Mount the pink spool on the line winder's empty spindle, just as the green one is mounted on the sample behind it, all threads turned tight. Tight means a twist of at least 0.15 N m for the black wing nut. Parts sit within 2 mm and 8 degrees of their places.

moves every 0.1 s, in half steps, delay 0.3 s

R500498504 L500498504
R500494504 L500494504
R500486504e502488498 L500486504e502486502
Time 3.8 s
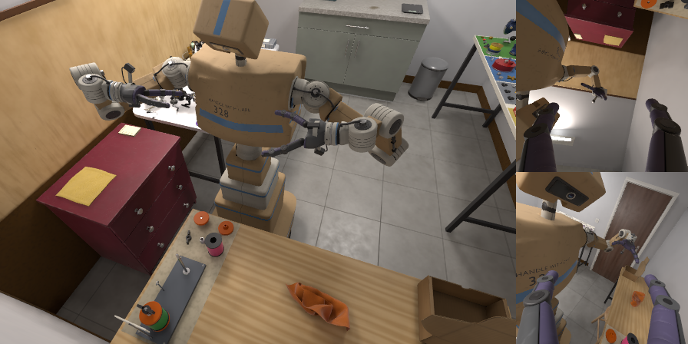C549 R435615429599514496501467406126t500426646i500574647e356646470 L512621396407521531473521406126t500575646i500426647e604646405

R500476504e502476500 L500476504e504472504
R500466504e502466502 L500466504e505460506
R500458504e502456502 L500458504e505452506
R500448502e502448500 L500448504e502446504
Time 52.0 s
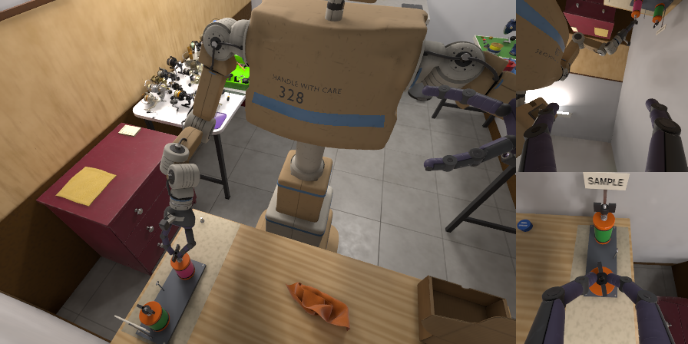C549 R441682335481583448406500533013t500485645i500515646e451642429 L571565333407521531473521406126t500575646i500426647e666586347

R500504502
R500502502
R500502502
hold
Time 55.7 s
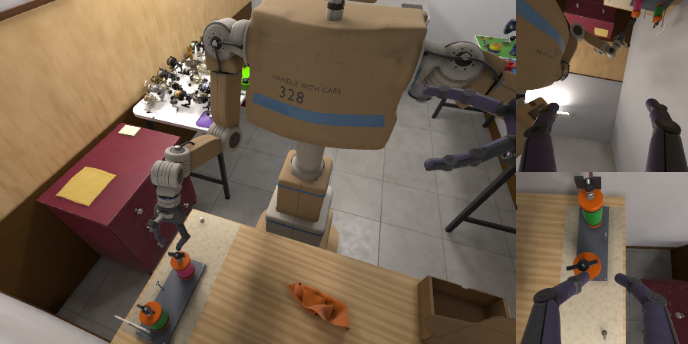C549 R436682341488592463405500531038t500472646i500527646e473645420 L571565333407521531473521406126t500575646i500426647e666586347

R495498458510466499500
R485496459510468499500
R474496467510468501500
R465496478510466501500
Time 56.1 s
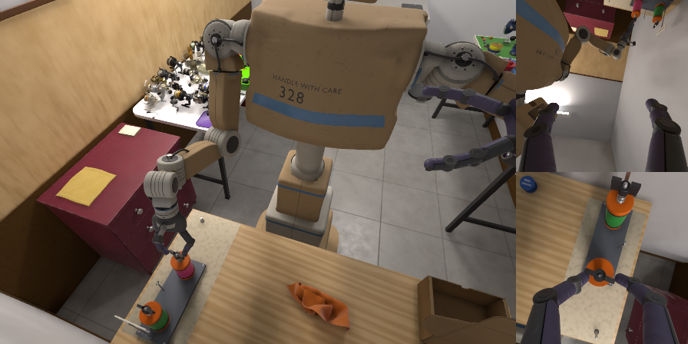C549 R439683333499595470400500504038t500473646i500527646e471640407 L571565333407521531473521406126t500575646i500426647e666586347

R463496494510466501500
R464494506510468501500
R474496519510468503500t500502500
R485496528509466505500t500503500
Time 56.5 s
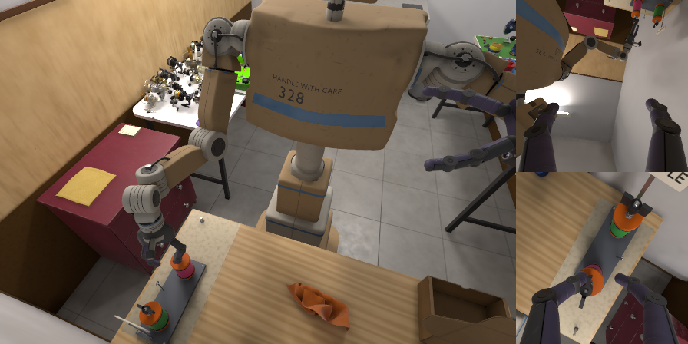C549 R433683328505598479402500479040t500471646i500527646e462632398 L571565332407521531473521406126t500575646i500426647e666586347

R500498534511466505500
R514498533511466505500
R529498523509466505500
R539500510509466505500
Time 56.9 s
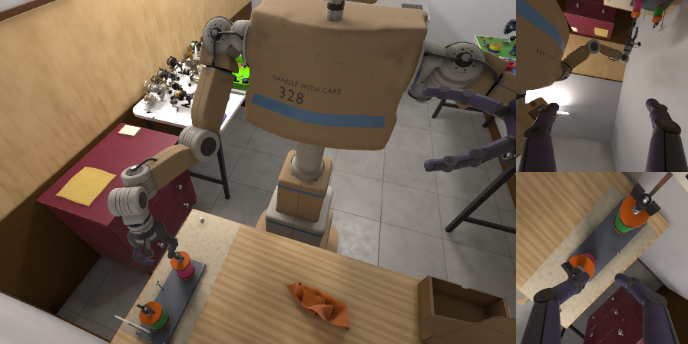C549 R430682331506599485408500460037t500474646i500527646e458629396 L571565332407521531473521406126t500575646i500426647e666586347

R544498495509466507500t500497500
R542498483509466507500t500496500
R535498472509466507500
R524496463507466507500t500497500
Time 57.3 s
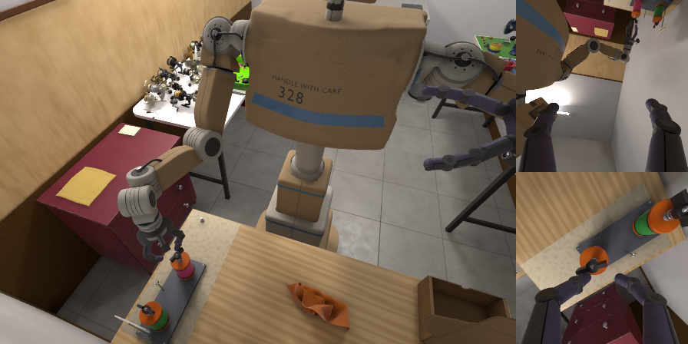C549 R437682334504600495423499436036t500475646i500527646e462630395 L570565333407521531473521406126t500575646i500426647e666586347

R506496461504468504500t500499500
R494496462500466500500
R481496472498466500500
R474496483498468500500t500502500
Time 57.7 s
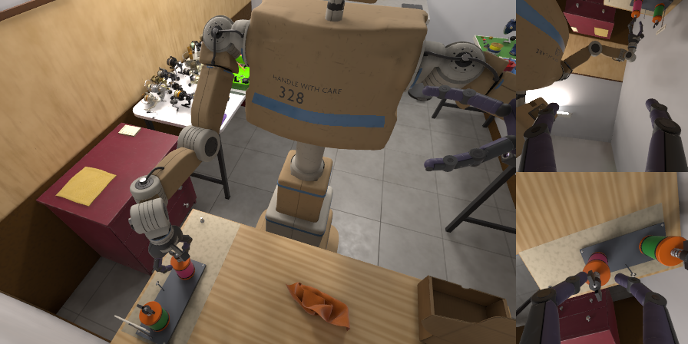C549 R442683327500600501440500420041t500470646i500527646e458623389 L571565333407521531473521406126t500575646i500426647e666586347

R470496497498468498500t500503500
R469496512498466498500t500504500
R479498527498466500500
R488498534500468500500t500502500
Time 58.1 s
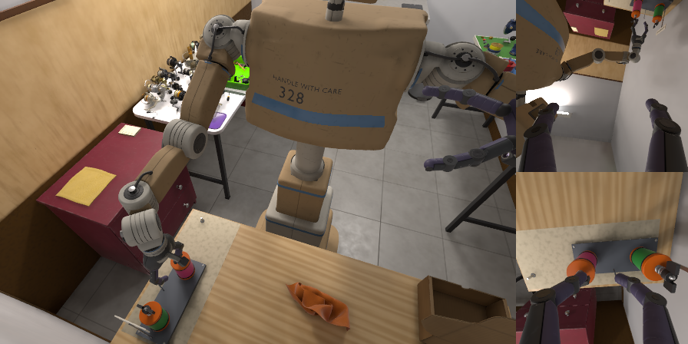C549 R438683322500600501461500408041t500470646i500527646e452614384 L571565333407521531473521406126t500575646i500426647e666586347

R495498527500478500500
Rt500498500
R501498506
Rt500497500
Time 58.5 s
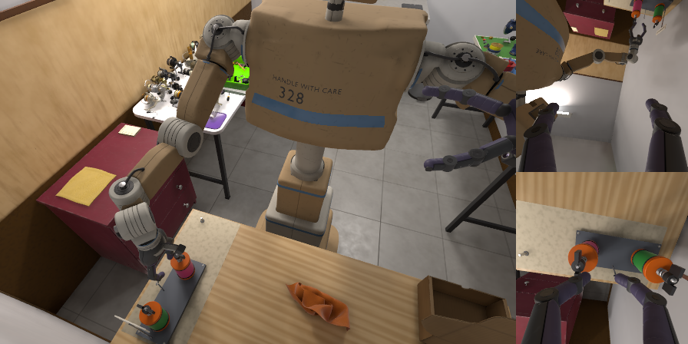C549 R435683326500600500480500402035t500475646i500527646e450616387 L570565333407521531473521406126t500575646i500426647e666586347

Rt500496500
R501496508500498500500t500496501
R508498521500488500500t500496501
R518498534500474500500
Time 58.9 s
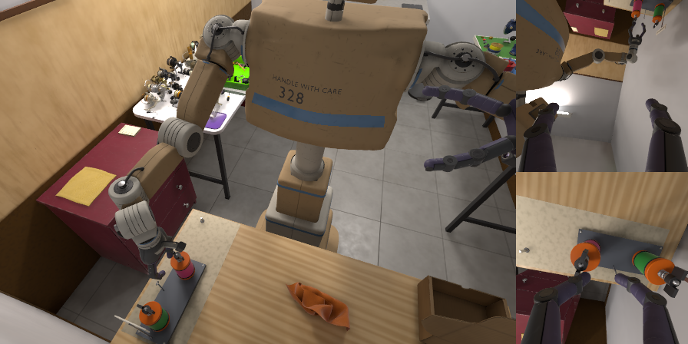C549 R435683327500600500482500402036t500474645i500527646e450616387 L571565332407521531473521406126t500575646i500426647e666586347

R530500535500468498500
R537498524500466498500t500497501e533522504
R543498509502466500500e534516498
R546498497502466500500
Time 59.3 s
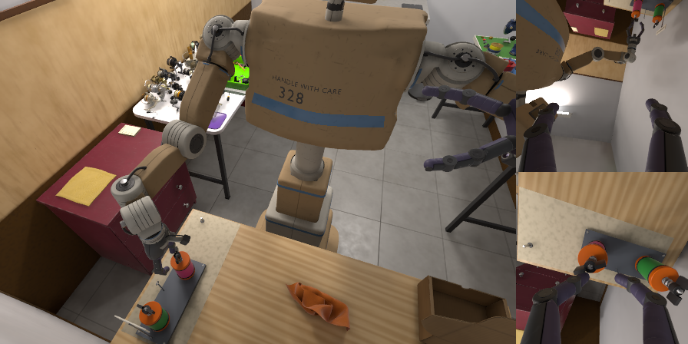C549 R437683331499600499494499400038t500473646i500527646e451619389 L570565333407521531473521406126t500575646i500426647e666586347

R538496482500466500500
R525496473500466500500t500501499
R509496471500468500500t500502499
R497496472500468498500t500504499
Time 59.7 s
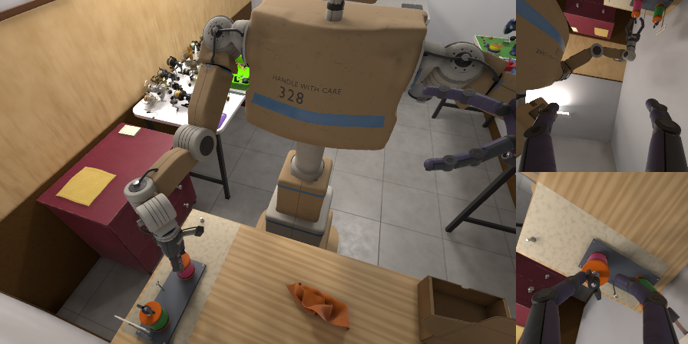C549 R446683330500600500522500402042t500469647i500527646e458622388 L571565333407521531473521406126t500575646i500426647e666586347

R483496478500466498500
R472496487498466500500t500505499
R468496504498466500500
R468498518498468500500
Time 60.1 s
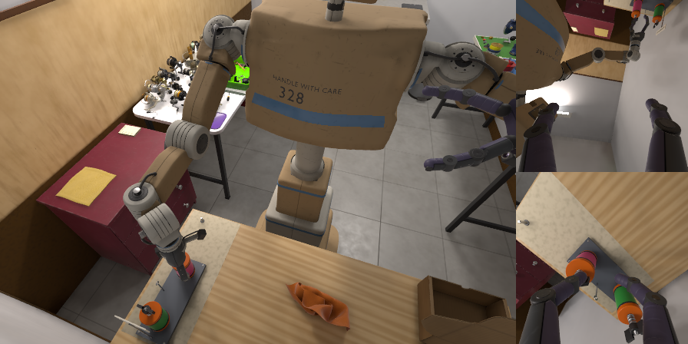C549 R447683324500600501544501410040t500470646i500527646e454614383 L571565333407521531473521406126t500575646i500426647e666586347

R477498531498468500500
R487498542500466500500t500498501
R501498548500464498500e500524518
R515498547500464498500t500497501e522538518
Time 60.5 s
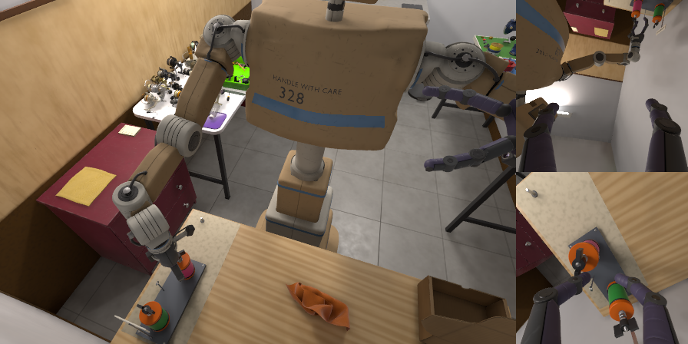C549 R441683326500600500564500423035t500475645i500527646e450612384 L570565332407521531473521406126t500575646i500426647e666586347

R528496537500466500500t500497501e558552516
R538498532502466500500t500497501e578552511
R543500523504468500500e565534507
R541498507502468502500e538514500
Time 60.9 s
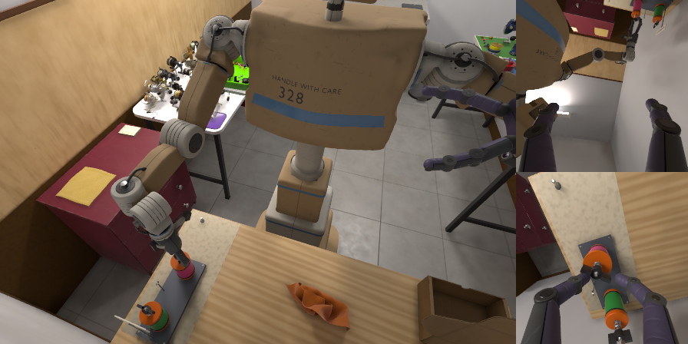C549 R443683333500600498582499442038t500473646i500527646e454621388 L570565333407521531473521406126t500575646i500426647e666586347

R535496490502466502500e511498495
R526496481500466500500t500503499e491490493
R509496475500468498500e475482491
R493496475500468498500t500502499
